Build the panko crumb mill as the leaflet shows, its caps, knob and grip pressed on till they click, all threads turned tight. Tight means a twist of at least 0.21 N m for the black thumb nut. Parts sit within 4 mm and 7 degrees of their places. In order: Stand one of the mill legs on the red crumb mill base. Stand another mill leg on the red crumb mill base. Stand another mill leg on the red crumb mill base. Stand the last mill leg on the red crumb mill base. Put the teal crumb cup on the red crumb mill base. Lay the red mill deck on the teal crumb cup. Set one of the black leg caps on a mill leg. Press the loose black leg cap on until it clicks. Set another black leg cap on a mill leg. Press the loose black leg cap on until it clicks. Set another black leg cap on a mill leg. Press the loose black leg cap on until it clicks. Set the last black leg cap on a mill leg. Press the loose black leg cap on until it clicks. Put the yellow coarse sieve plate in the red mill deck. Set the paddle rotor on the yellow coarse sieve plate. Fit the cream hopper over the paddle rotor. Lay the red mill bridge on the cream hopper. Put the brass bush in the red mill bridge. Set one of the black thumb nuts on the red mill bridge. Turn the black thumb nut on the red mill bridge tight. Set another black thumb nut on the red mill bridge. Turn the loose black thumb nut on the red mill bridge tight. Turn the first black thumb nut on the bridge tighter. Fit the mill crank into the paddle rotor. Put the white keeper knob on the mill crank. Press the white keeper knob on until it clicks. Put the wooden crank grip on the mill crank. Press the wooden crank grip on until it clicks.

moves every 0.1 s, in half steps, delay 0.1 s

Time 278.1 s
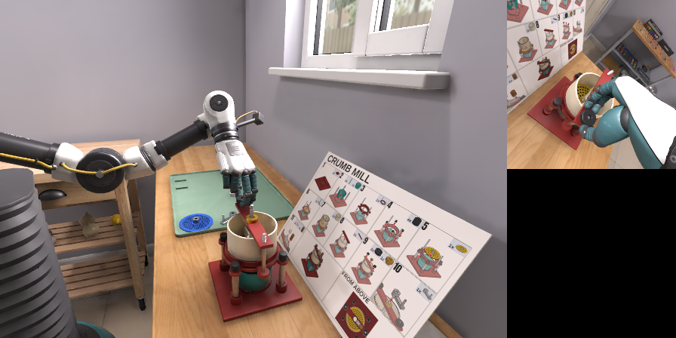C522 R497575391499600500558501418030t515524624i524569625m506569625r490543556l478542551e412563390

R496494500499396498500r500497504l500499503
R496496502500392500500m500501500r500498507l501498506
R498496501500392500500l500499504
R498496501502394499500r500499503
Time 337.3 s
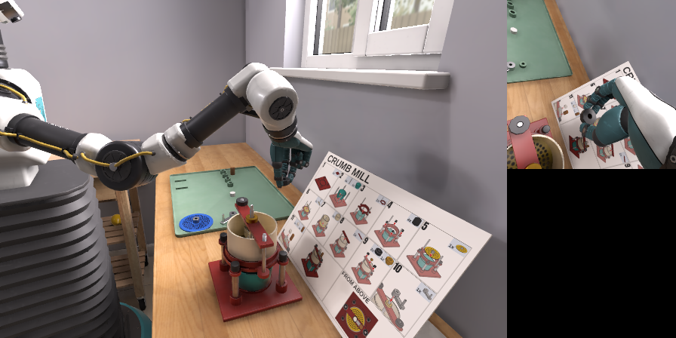C522 R519562382500600501554499584021t515528624i524564626m507565625r490542556l478542551e437547370

R496496502 B499498459
B499499469
B499499480
B500499490
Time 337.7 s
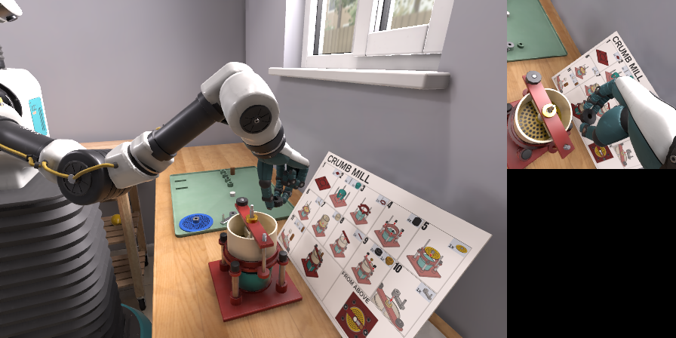C522 R514562363500600501562499578021t515528624i524564626m507565625r490542556l478542551e431547359

hold
hold
hold
hold
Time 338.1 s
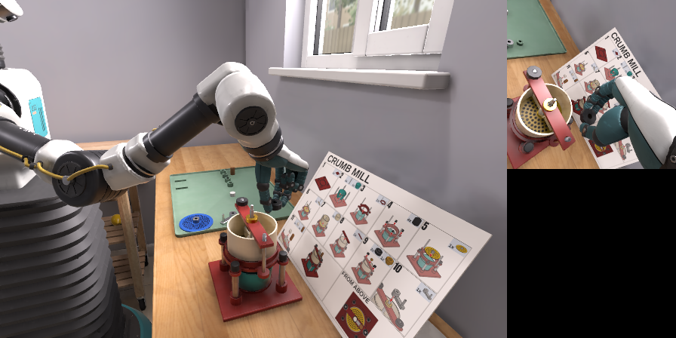C522 R514562362500600501562499578021t515528624i524564626m507565625r490542556l478542551e431547359

hold
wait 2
R491498495500492500500
R486502488500482500500
R483504479500474500500
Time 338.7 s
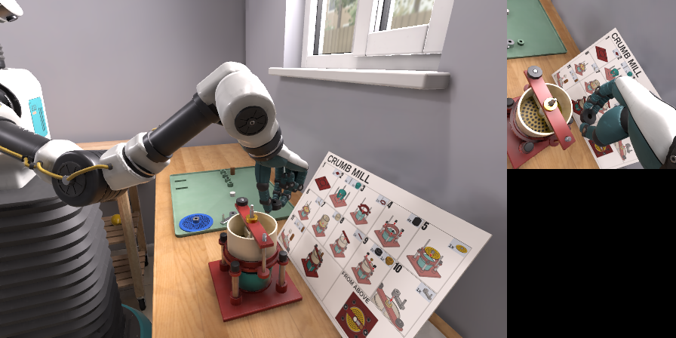C522 R513563361500600500559500580021t515528624i524564626m507565625r490542556l478542551e431546358

R479506476500470500500
R479508476500468500500
R481516480500470500500
R486524486500482500500
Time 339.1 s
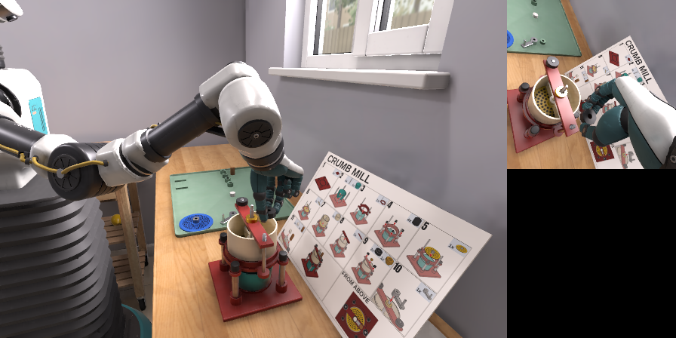C522 R510565356500600501541500591021t515528624i524564626m507565625r490542556l478542551e432541357

R491530495
R494522500498498501500
hold
hold
